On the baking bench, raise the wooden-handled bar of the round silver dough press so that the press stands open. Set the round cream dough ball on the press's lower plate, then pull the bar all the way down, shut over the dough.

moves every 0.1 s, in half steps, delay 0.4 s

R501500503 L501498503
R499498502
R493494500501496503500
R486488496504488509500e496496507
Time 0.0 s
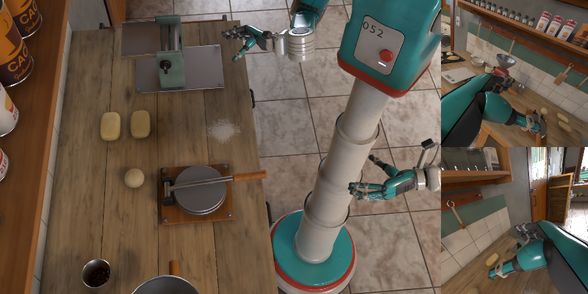C557 R502701449412543479473491596063t510492581i514569582m503570583r492570580l481569568e551703486 L563701365423525559561498579064t510508581i514431582m503430583r492430580l481431568e647674374

R477482488506480518500e495496508
R470474479510472522500e491494511
R466466472512464526500e487492513
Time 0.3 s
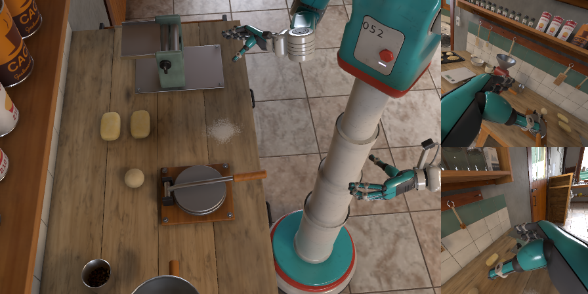C557 R502701449412543479473491596063t510492581i514569582m503570583r492570580l481569568e551703485 L563701365423525559561498579064t510508581i514431582m503430583r492430580l481431568e647673374

R466458464516456531500e485488517
R469454455520448536500e483486520
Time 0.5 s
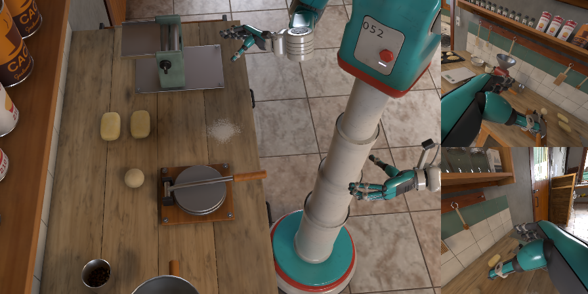C557 R500699448412541476470489595063t510492581i514569582m503570583r492570580l481569568e551703486 L563701365423525559561498579064t510508581i514431582m503430583r492430580l481431568e647673374

R478452449525442539500e480484521
R488454443528438541500e479482522
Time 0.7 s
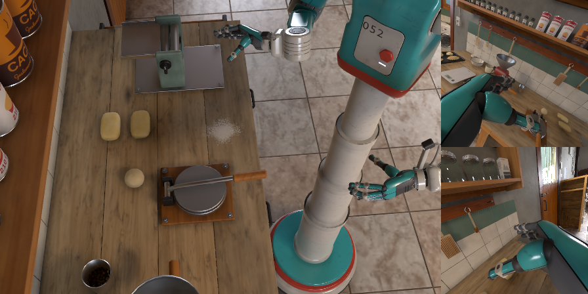C557 R497697445411534469462484591063t510492581i514569582m503570583r492570580l481569568e550702487 L563701365423525559561498579064t510508581i514431582m503430583r492430580l481431568e647673374

R500458439533434542500e477480521
R515466438537430542500e477476521
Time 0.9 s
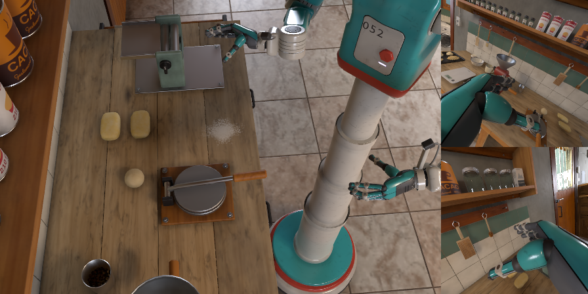C557 R494692441414527457451474583063t510492581i514569582m503570583r492570580l481569568e548701489 L563701365423525559561498579064t510508581i514431582m503430583r492430580l481431568e647673374

R527476441540430541500e476476520
R537488448543430541500e475476517
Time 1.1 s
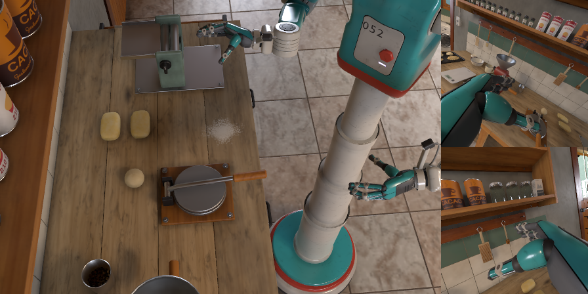C557 R491687435421520442440459569063t510492581i514569582m503570583r492570580l481569568e546700491 L563701365423525559561498579064t510508581i514431582m503430583r492430580l481431568e647673374

R547500459545430537500e475474517
R551512471545432533500e478474517
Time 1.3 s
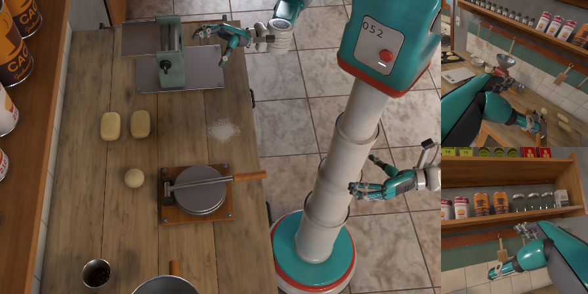C557 R491683428434517427433443548063t510492581i514569582m503570583r492570580l481569568e544697493 L563701365423525559561498579064t510508581i514431582m503430583r492430580l481431568e647673374

R551520482545438530500e478476512 L502500504
R548524495544442527500e479478511
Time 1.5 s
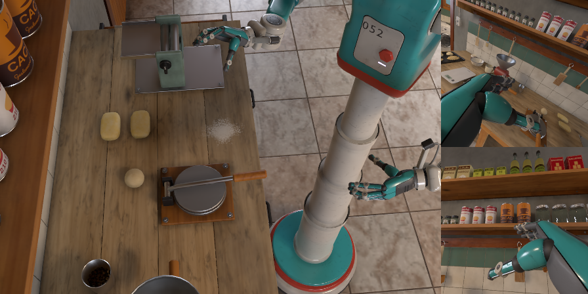C557 R494680421451519415435427521063t510492581i514569582m503570583r492570580l481569568e542695496 L563701365423525559561498579064t510508581i514431582m503430583r492430580l481431568e647673374

R545526504539448524500e480480509
R539526513535454519500e483480508
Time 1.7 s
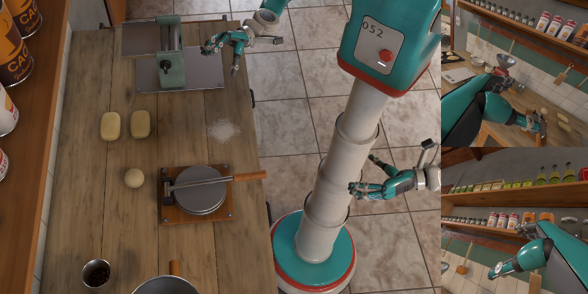C557 R499680416470528409444418493063t510492581i514569582m503570583r492570580l481569568e539692498 L563701365423525559561498579064t510508581i514431582m503430583r492430580l481431568e647673374

R533522516530460516500e485482505
R525518516526470511500e489486503
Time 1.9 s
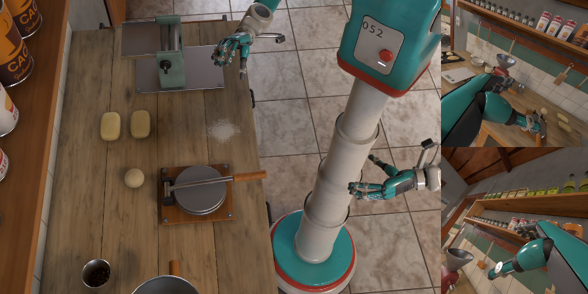C557 R504683414487541410458415468063t510492581i514569582m503570583r492570580l481569568e537690499 L563701366423525559561498579064t510508581i514431582m503430583r492430580l481431568e647673374

R517514515518478509500e492492502
R510508511511486505500e492494502
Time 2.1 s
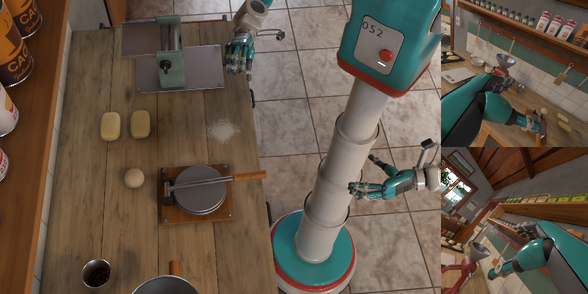C557 R509686414499553416473419449063t510492581i514569582m503570583r492570580l481569568e535688500 L563701366423525559561498579064t510508581i514431582m503430583r492430580l481431568e647674374

R506504506
hold
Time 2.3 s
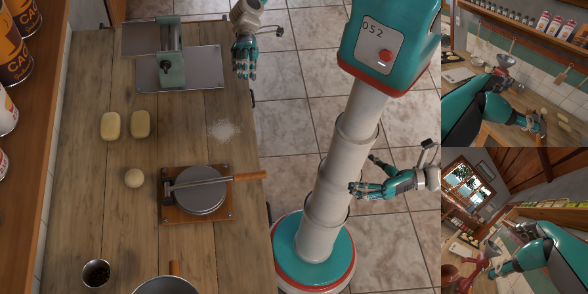C557 R512688415506561421483422439063t510492581i514569582m503570583r492570580l481569568e534686501 L563701366423525559561498579064t510508581i514431582m503430583r492430580l481431568e647673374

hold
hold
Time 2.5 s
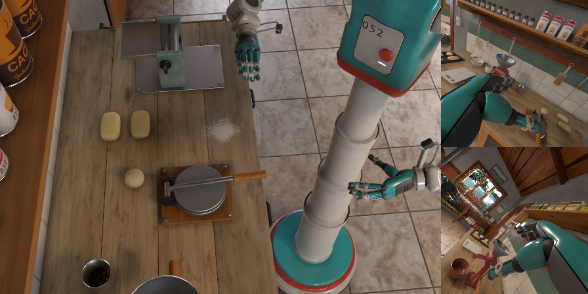C557 R514690417511568427493428431063t510492581i514569582m503570583r492570580l481569568e533685501 L563701366423525559561498579064t510508581i514431582m503430583r492430580l481431568e647673374

hold
R502498504
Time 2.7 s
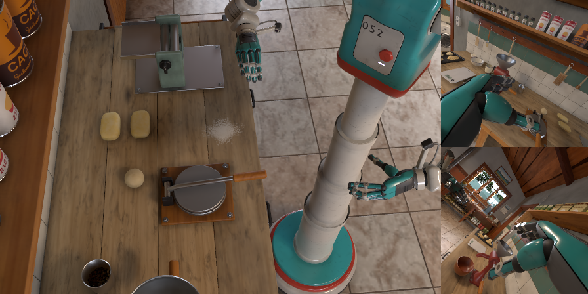C557 R515691417513570430497430429063t510492581i514569582m503570583r492570580l481569568e532684501 L563701366423525559561498579064t510508581i514431582m503430583r492430580l481431568e647674374

R504498505
hold
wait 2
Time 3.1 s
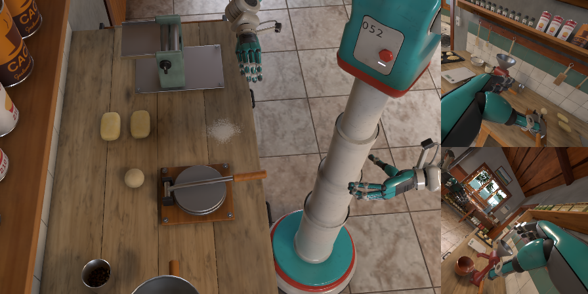C557 R515691417513570430497430429063t510492581i514569582m503570583r492570580l481569568e533684501 L563701366423525559561498579064t510508581i514431582m503430583r492430580l481431568e647674374

hold
R501504503e502512497 L501504503
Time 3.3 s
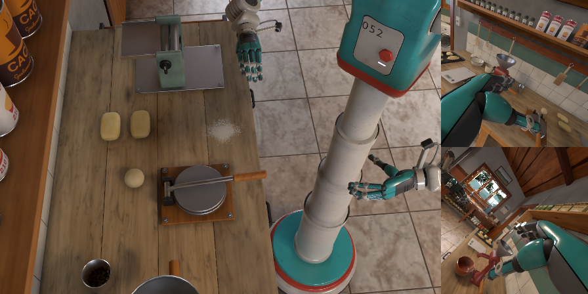C557 R515691418513570430497430429063t510492581i514569582m503570583r492570580l481569568e533684501 L563701366423525559561498579064t510508581i514431582m503430583r492430580l481431568e647674374

R501512503e506526494 L501512503e499510497
R502520501e507536493 L503520502e499518497
R502526501e507542493 L503526502e499524497
R502534501e505548492 L503534502e499532497
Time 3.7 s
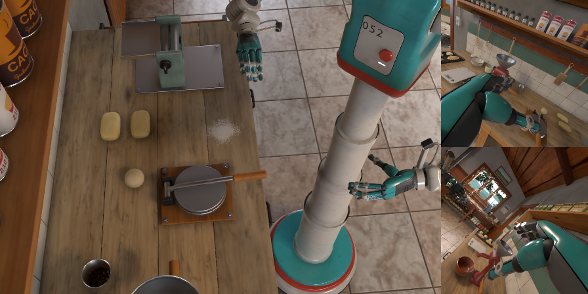C557 R515691418513570430497430429063t510492581i514569582m503570583r492570580l481569568e533684502 L563701366423525559561498579064t510508581i514431582m503430583r492430580l481431568e647674374

R502542504e507552493 L501542503e498538496
R502548504e509556494 L501548503e497544498
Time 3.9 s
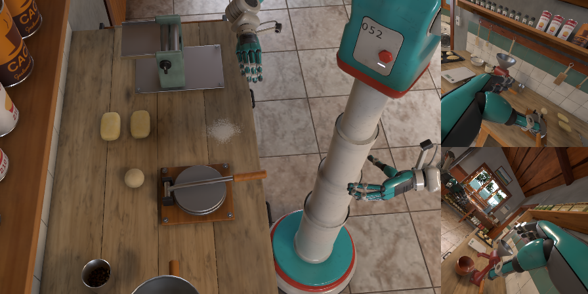C557 R515692418513570430497430429063t510492581i514569582m503570583r492570580l481569568e534687501 L563702366423525559561498579064t510508581i514431582m503430583r492430580l481431568e647675374

R501550503e508556491 L503550502e498548499
R501548503e505554492 L503548502e498546499
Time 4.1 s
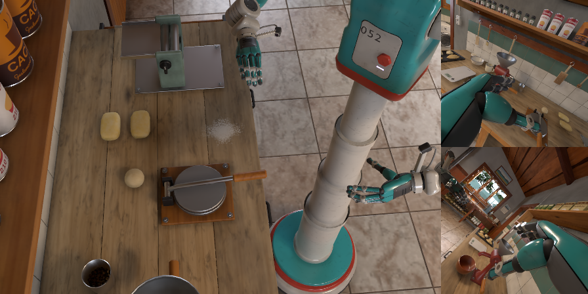C557 R515695418513570430497430429063t510492581i514569582m503570583r492570580l481569568e535691500 L563705366423525559561498579064t510508581i514431582m503430583r492430580l481431568e647677374

R501546503e504552493 L501546503e498544499
R502542501e503548495 L501544503e498542499
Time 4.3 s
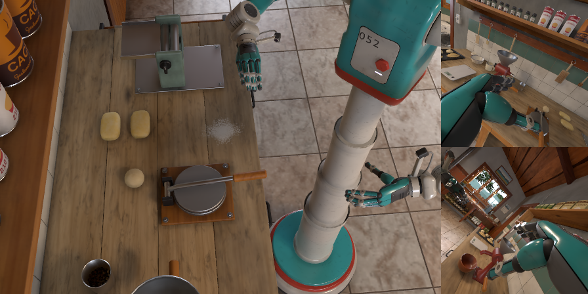C557 R515698418513570430497430429063t510492581i514569582m503570583r492570580l481569568e536697499 L563708366423525559561498579064t510508581i514431582m503430583r492430580l481431568e647681374

R503538502e500544496 L502538501e499538497
R502538504e501544498 L503538502e499538497
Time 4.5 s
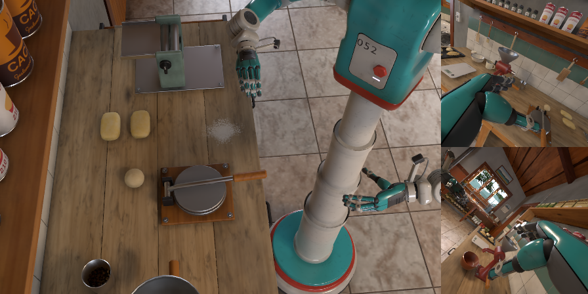C557 R515705418513570430497430429063t510492581i514569582m503570583r492570580l481569568e537703499 L563715366423525559561498579064t510508581i514431582m503430583r492430580l481431568e647686374

R501542503e502546497 L502542504e499542497
R501542503e500546496 L502542504e498542499
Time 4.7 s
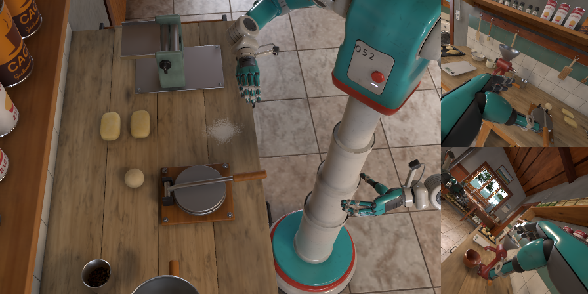C557 R515710418513570430497430429063t510492581i514569582m503570583r492570580l481569568e537708498 L563720366423525559561498579064t510508581i514431582m503430583r492430580l481431568e647691374

R502540501e499546497 L501538503e499540497
R502542501e500548496 L501540503e499542497
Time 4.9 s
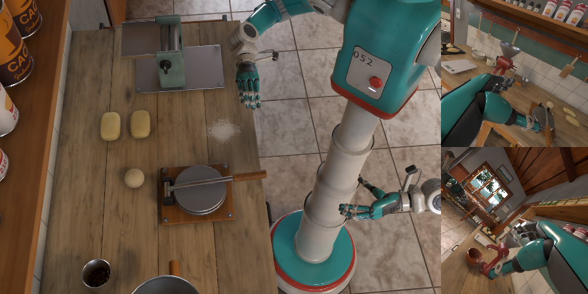C557 R515713418513570430497430429063t510492581i514569582m503570583r492570580l481569568e538713498 L563724366423525559561498579064t510508581i514431582m503430583r492430580l481431568e647695373

R501544503e502548497 L502546501e498544499
R501544503e502546497 L503544502e498544499
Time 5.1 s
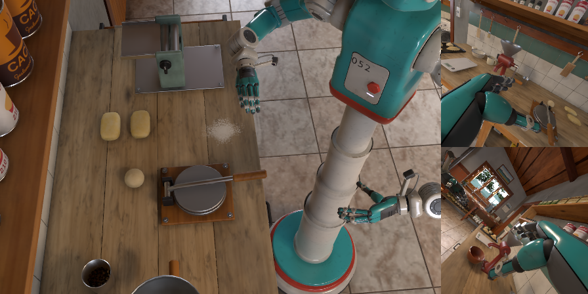C557 R515717418513570430497430429063t510492581i514569582m503570583r492570580l481569568e538718497 L563728366423525559561498579064t510508581i514431582m503430583r492430580l481431568e647699373

R501540503e501544498 L502540504e499540497
R502540504e499544497 L501538503e499540497
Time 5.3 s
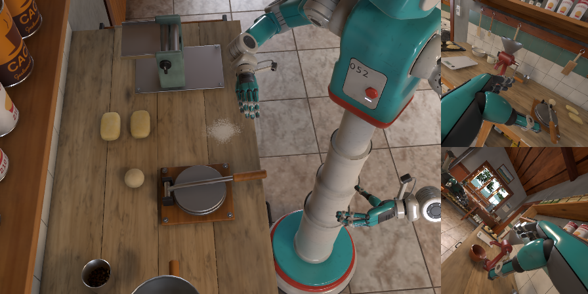C557 R515722418513570430497430429063t510492581i514569582m503570583r492570580l481569568e538723497 L563732366423525559561498579064t510508581i514431582m503430583r492430580l481431568e647703373

R503542502e502546497 L501542503e498544499
R502542501e500546496 L501542503e498542499
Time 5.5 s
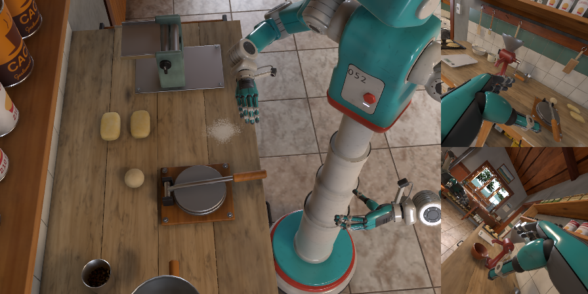C557 R515728418513570430497430429063t510492581i514569582m503570583r492570580l481569568e538728497 L563738366423525559561498579064t510508581i514431582m503430583r492430580l481431568e646708373

R501540503e500544496 L501540503e499540497
R501540503e499544497 L502538501e499538497
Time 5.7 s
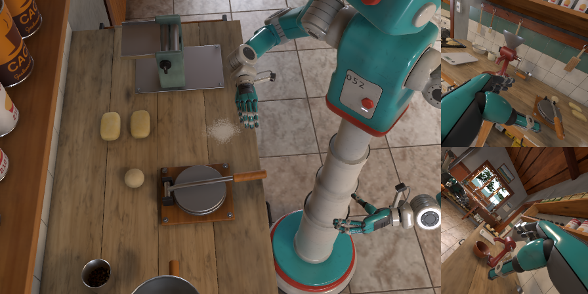C557 R515731418513570430497430429063t510492581i514569582m503570583r492570580l481569568e539732496 L563742366423525559561498579064t510508581i514431582m503430583r492430580l481431568e647712373

R501542503e499546497 L503542502e499542497
R501544503e500548496 L502544504e498544499
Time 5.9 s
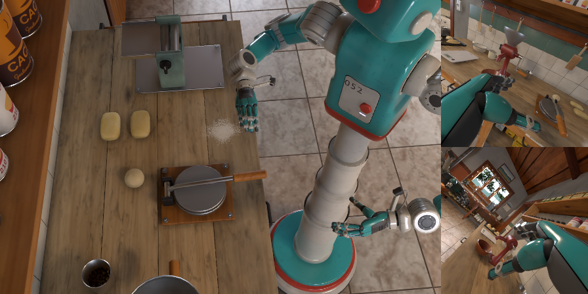C557 R515737418513570430497430429063t510492581i514569582m503570583r492570580l481569568e539737496 L563747366423525559561498579064t510508581i514431582m503430583r492430580l481431568e646717373

R501544503e500546496 L501544503e498544499
R502542501e500546496 L501542503e498542499
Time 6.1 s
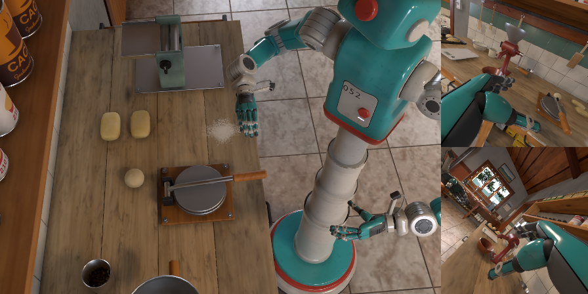C557 R515741418513570430497430429063t510492581i514569582m503570583r492570580l481569568e539742496 L563752366423525559561498579064t510508581i514431582m503430583r492430580l481431568e646721373

R502542501e500546496 L501542503e499542497
R501542503e499546497 L501540503e499540497
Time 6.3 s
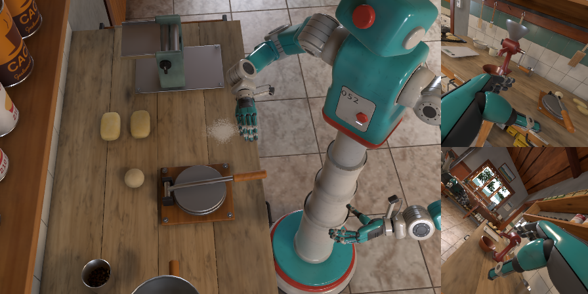C557 R515744418513570430497430429063t510492581i514569582m503570583r492570580l481569568e539747496 L563755365423525559561498579064t510508581i514431582m503430583r492430580l481431568e646725372

R501542503e499546497 L502542501e499542497
R501544503e502546497 L503544502e500544500
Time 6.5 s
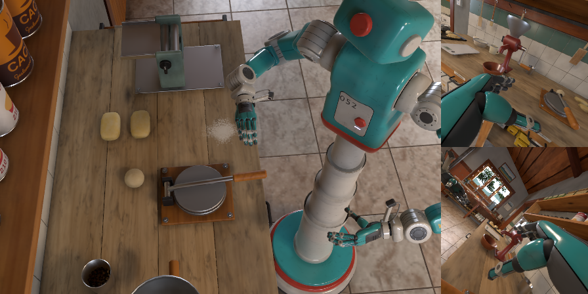C557 R515750418513570430497430429063t510492581i514569582m503570583r492570580l481569568e540752495 L563761366423525559561498579064t510508581i514431582m503430583r492430580l481431568e646730372

R502542501e502544497 L503542502e500542500
R502538501e499542497 L501538503e499538497
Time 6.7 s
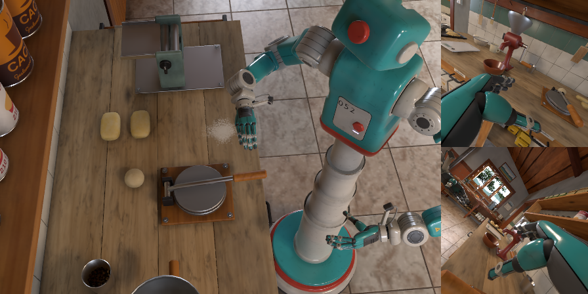C557 R515754418513570430497430429063t510492581i514569582m503570583r492570580l481569568e540757495 L563764366423525559561498579064t510508581i514431582m503430583r492430580l481431568e646734372

R501538503e499544497 L501538503e499538497
R501540503e500546496 L501540503e499540497
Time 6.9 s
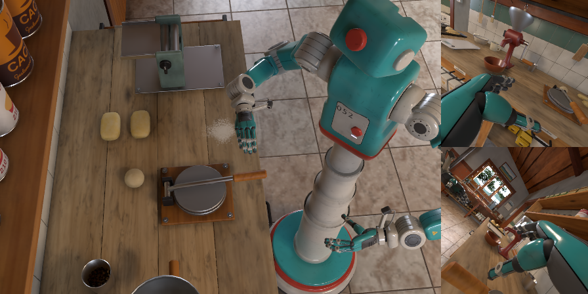C557 R515758418513570430497430429063t510492581i514569582m503570583r492570580l481569568e540761495 L563769366423525559561498579064t510508581i514431582m503430583r492430580l481431568e646739372

R502536504e499544497 L501536503e499538497
R502530504e497542498 L501528503e502532497
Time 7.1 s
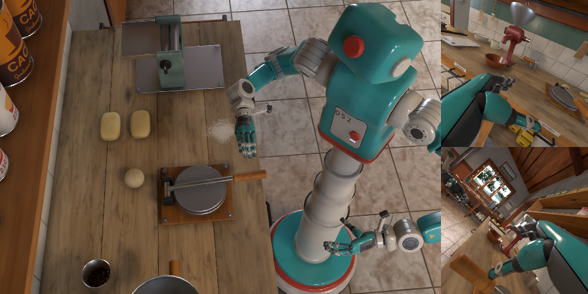C557 R515764418513570430497430429063t510492581i514569582m503570583r492570580l481569568e540766495 L563774366423525559561498579064t510508581i514431582m503430583r492430580l481431568e646743372

R501522503e497532498 L502522504e502524497
R502514501e498520496 L503514502e501514498
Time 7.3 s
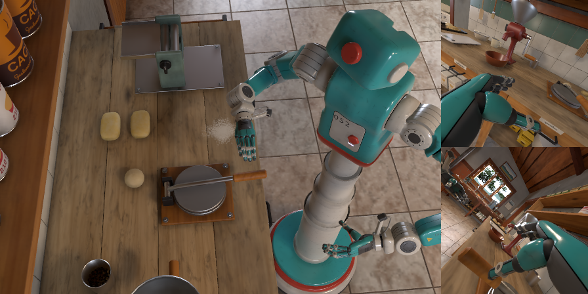C557 R515768418513570430497430429063t510492581i514569582m503570583r492570580l481569568e540771494 L563779366423525559561498579064t510508581i514431582m503430583r492430580l481431568e646747372

R502506501e500510496
L501502503
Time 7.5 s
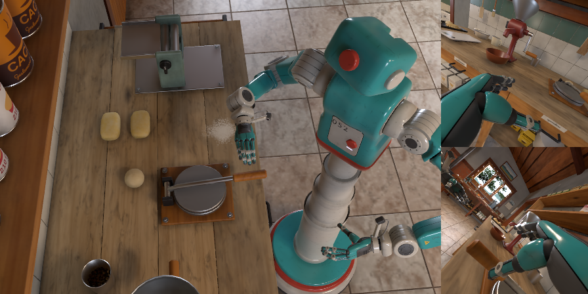C557 R515771418513570430497430429063t510492581i514569582m503570583r492570580l481569568e541775494 L563782366423525559561498579064t510508581i514431582m503430583r492430580l481431568e646751371

hold
hold
